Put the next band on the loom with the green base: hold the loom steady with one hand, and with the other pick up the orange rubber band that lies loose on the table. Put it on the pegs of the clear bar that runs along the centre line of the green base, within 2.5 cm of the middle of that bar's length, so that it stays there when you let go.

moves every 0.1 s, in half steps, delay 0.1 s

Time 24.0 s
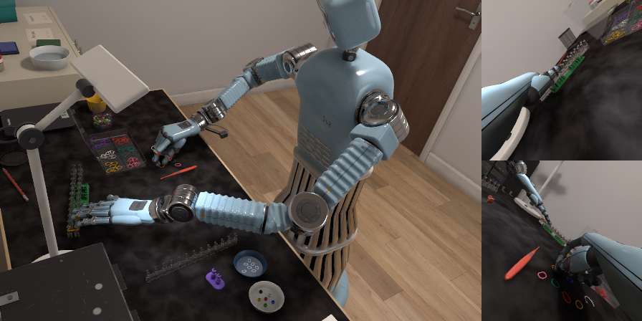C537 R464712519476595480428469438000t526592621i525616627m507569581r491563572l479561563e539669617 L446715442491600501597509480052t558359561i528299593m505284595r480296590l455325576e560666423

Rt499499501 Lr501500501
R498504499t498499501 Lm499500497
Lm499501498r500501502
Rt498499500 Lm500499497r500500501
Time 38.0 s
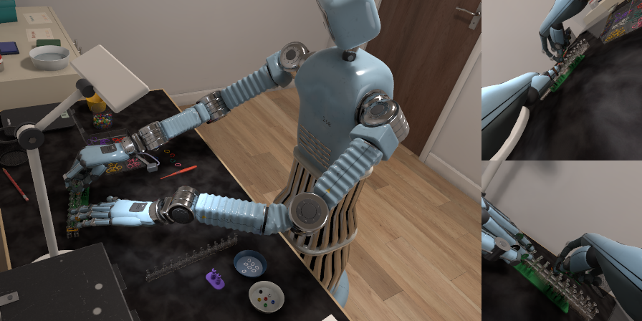C537 R414702466471595487414468460000t525591622i525606627m507569581r491563572l479561563e500676552 L446716442491600501597509480053t558359561i528299593m505282591r481294588l455325576e561667423

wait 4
Lr499501503
hold
Lr499502503
Lm500501500r499501502
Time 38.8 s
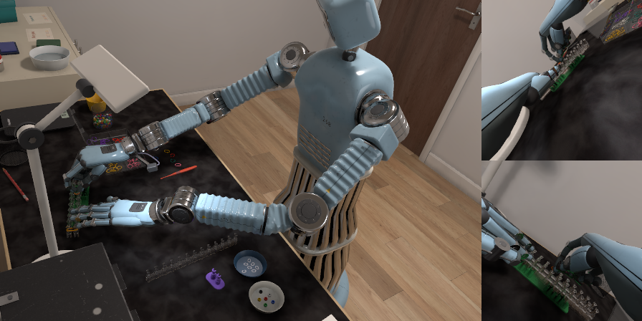C537 R414702466471595487414468460000t525591622i525606627m507569581r491563572l479561563e500676552 L446716442491600501597509480053t558359561i528299593m505282591r480293587l455325576e561667423

Lr499501502
R502500501 Lr499501501
R503502502 Lm500501502r499502503
Lm500502503
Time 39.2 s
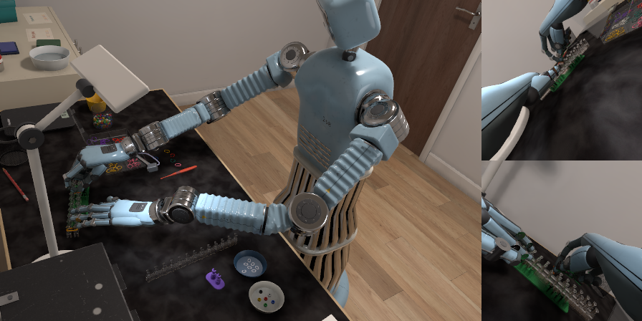C537 R414702467471595487414468460000t525591622i525606627m507569581r491563572l479561563e500676552 L446716442491600501597509480052t558359561i528299593m505283591r480293588l455325576e561667423

R502504501
Lr500501500
Lm500501502r500501499
Lr500501499
L500500500500500500500r500501498
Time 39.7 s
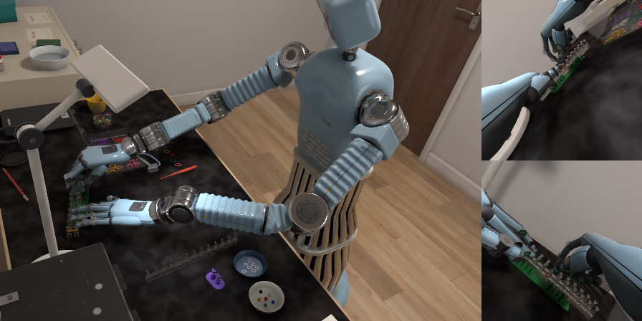C537 R414703467471595487414468460000t525591622i525606627m507569581r491563572l479561563e500677553 L446715442490599501597510480051t558359561i528299593m504284594r480295590l455325576e561667423

Lm501499500r499500496
Lm501499499r499499494
Lm501498498r499500495
Lm500498497r501501502
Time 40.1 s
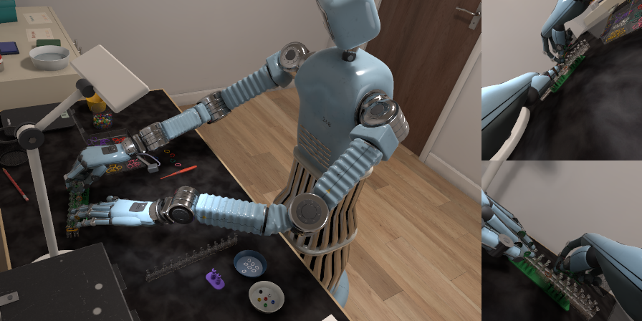C537 R414703467471595487414468460000t525591622i525606627m507569581r491563572l479561563e500677553 L446715442490599501597510480052t558359561i528299593m505283594r480295586l455325576e561667423

Ri500504500 Lm500498497r501501505
Lm500498497r501500503
Lm500498496r500500502
Lm500500499
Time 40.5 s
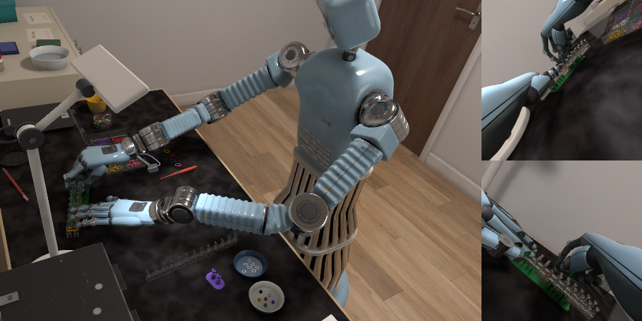C537 R414703467471595487414468460000t525591622i525610627m507569581r491563572l479561563e500677553 L446715442490599501597510480053t558359561i528299593m505281590r480295589l455325576e561667423

Lm500502502r500499499
Lm500501500
hold
Lm500499496
Lm500499495
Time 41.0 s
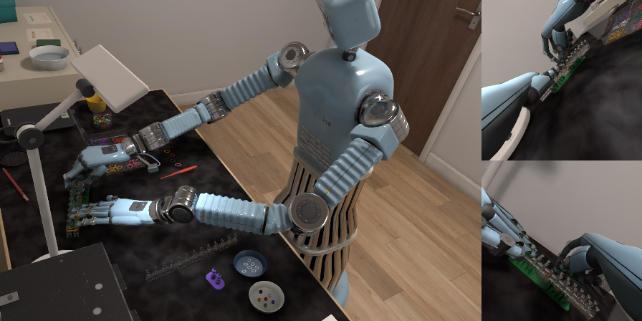C537 R414703467471595487414468460000t525591622i525610627m507569581r491563572l479561563e500677553 L446715442489599501597511480052t558359561i528299593m505283595r480294588l455325576e561667423

hold
Lm500499495
Lm500499498
Lm500500501
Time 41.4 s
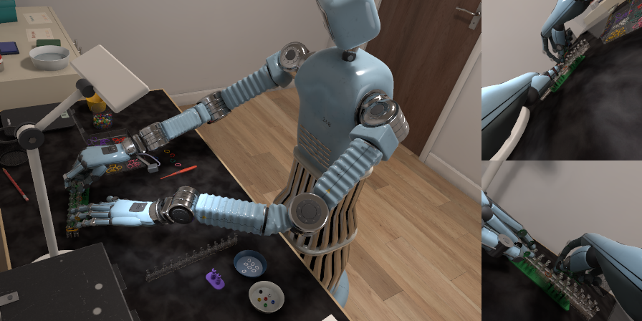C537 R414703467471595487414468460000t525591622i525610627m507569581r491563572l479561563e500677553 L446715442490599501597510480052t558359561i528299593m505283590r480294588l455325576e561667423

Rt498495502i498500500
R509480501500498500500t491469506i494510500 L500500500
R523452500500496500500t492458506i494523500 L500502500m500500501
R547440507499494502500t493462504i495523500 L502502501m500501502
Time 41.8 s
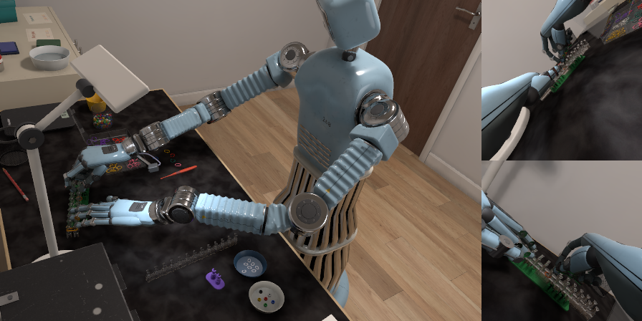C537 R415701467471595486414468459000t523585625i523612627m507569581r491563572l479561563e500676553 L446715442490599501597510480052t558359561i528299593m505282591r480294588l455325576e561667423

R571444514499494502500i496515500 L502504501
R584456524500492500500t499491500 Lm500500501
R586466535500492500500t500496499e515506562
R584474547500492500500t500497498
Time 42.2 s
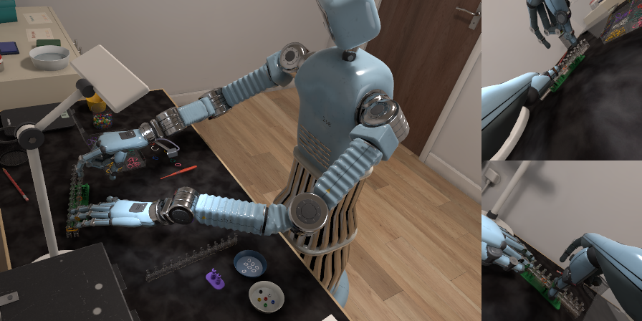C537 R429689469471594484417467455040t516545630i517635628m507569581r491563572l479561563e502677562 L446716442490599501597510480052t558359561i528299593m504282592r480294587l455325576e561667424

R579478558500492500500
R568482570500492500500t500499499 Lr500500501
R556484582501492498500
R537486591501492498500 Lr500501502
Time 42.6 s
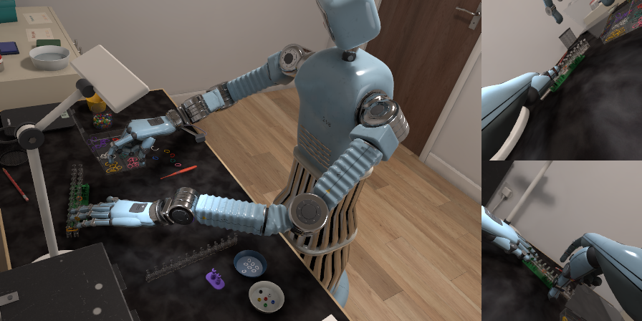C537 R445684481471594482420466451043t516542628i516635628m507569581r491563572l479561563e507678579 L446716442490599501597511480053t558359561i528299593m504282591r480293587l455325576e561667423

R518488596500492500500e536450612 Lr500500501
R500492586500494500500e533444598 Lm501501500r500501501
R489494570500496500500 Lr499500500
R489496542500496500500 Lm501500499r500501501
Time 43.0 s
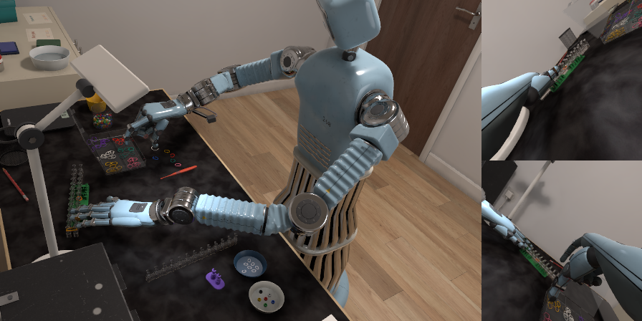C537 R450682501472594481423466447042t516543628i516635628m507569581r491563572l479561563e515669601 L446716442490599501597511480053t558359561i528299593m504282592r480293587l455325576e561667424

R495498516 Lm501500500
Lm501501502r500501501
R500500500 L500500500m501501501r500501501
Lm501501501r500501502
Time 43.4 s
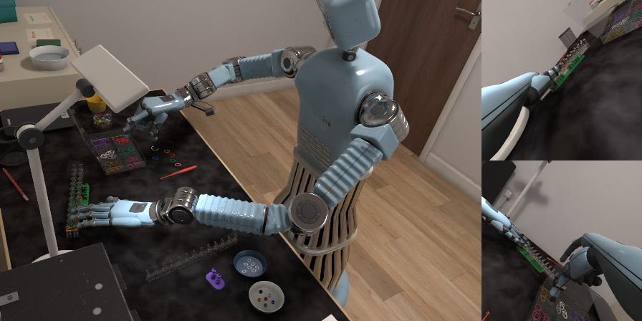C537 R449681506472594480424466445042t516543628i516635628m507569581r491563572l479561563e517665606 L446716442490599501597510480052t558359561i528299593m505283591r480294587l455325576e561667424

L500502504m501501501
L498504508m501500501
L494504518
L488502528501498498500
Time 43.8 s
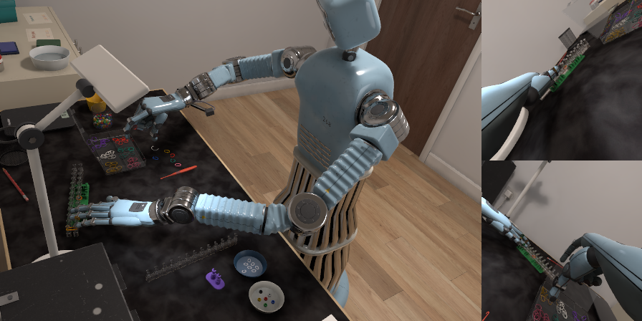C537 R449681506472594480424466445042t516543628i516635628m507569581r491563572l479561563e517665606 L445716443489599501597511480052t558359561i528299593m505282591r481293587l455325576e560667424

R500500500 L483502541
L480502551499498497500r500502503
L476502556498498499500
L474502559498496499500m501501502
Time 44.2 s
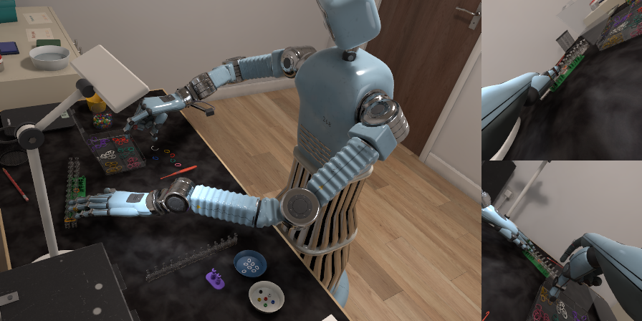C537 R449681506472594480424466445042t516543628i516635628m507569581r491563572l479561563e517665606 L442716452489599501598511482052t558359561i528299593m504282591r481293587l455325576e557668429

L475502562r499502503
L475502562499498497500
L476502556499498497500
L481502549499498497500
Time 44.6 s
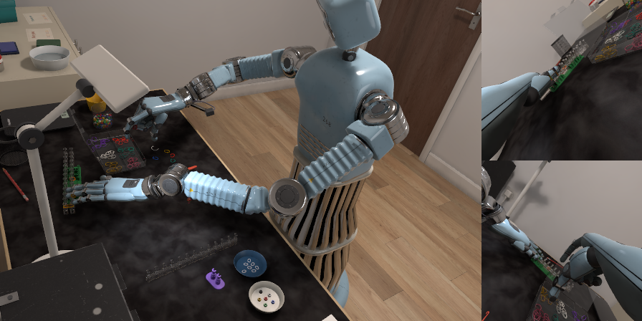C537 R449681506472594480424466445042t516543628i516635628m507569581r491563572l479561563e517665606 L435716466489599501598511485052t558359561i528299593m504282592r480294587l455325576e550669441

L485502538
L490502529
L494502518501500498500m502500501
hold
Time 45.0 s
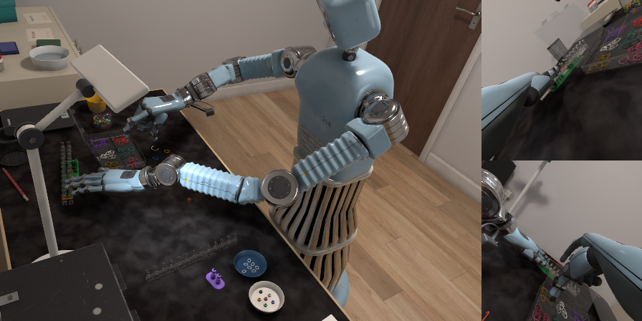C537 R449681506472594480424466445042t516543628i516635628m507569581r491563572l479561563e517665606 L433716472489599501598511485052t558359561i528299593m504282592r480294588l455325576e547668445

hold
L500496500499500497500
L500490500m502502502
L500482500m502502502r500501502
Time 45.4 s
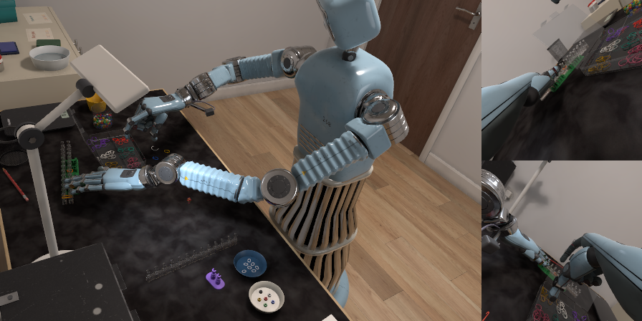C537 R449681506472594480424466445042t516543628i516635628m507569581r491563572l479561563e517665606 L432716473489599501598511486052t558359561i528299593m505282592r480295588l455325576e547668446

L502470497
L514452488m500499498r500499499
L529438475m499498497r500499498
L547432463m498498498e533496431
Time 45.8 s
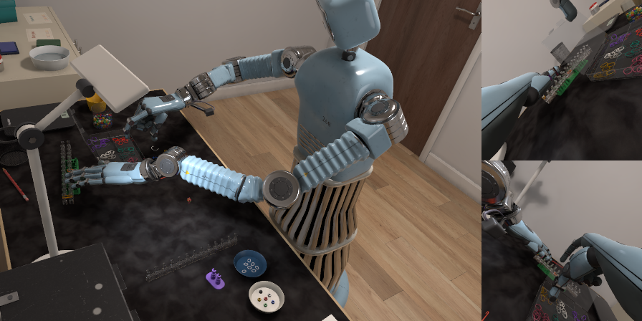C537 R449681506472594480424466445042t516543628i516635628m507569581r491563572l479561563e517665606 L434708471490599500598510486052t558359561i528299593m506283593r480295589l455325576e547667443

L565430457
R500498500 L578438453
L583448454
L575460463m500500499
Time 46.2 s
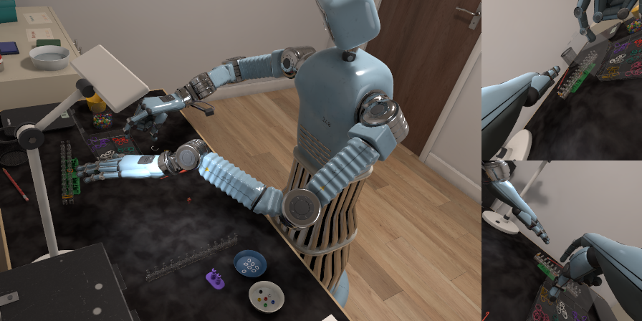C537 R449681506472594480424466445042t516543628i516635628m507569581r491563572l479561563e517665606 L449694461489599500598511486053t558359561i528299593m504282592r480294588l455325576e557667428

L558472472
L532486484m500500499
L511496493
Lm500500501
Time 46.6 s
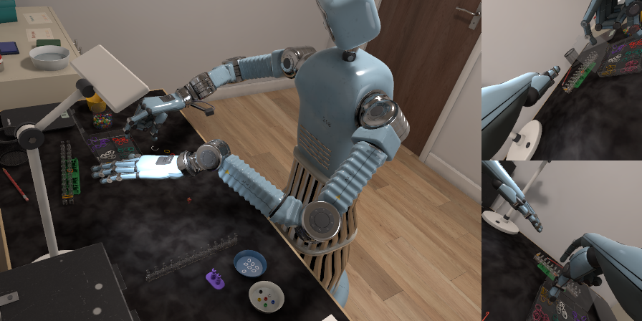C537 R449681506472594480424466445042t516543628i516635628m507569581r491563572l479561563e517665606 L459689456489599501598511486053t558359561i528299593m504282591r480294588l455325576e566667419

hold
L502498501
hold
Lm500500499
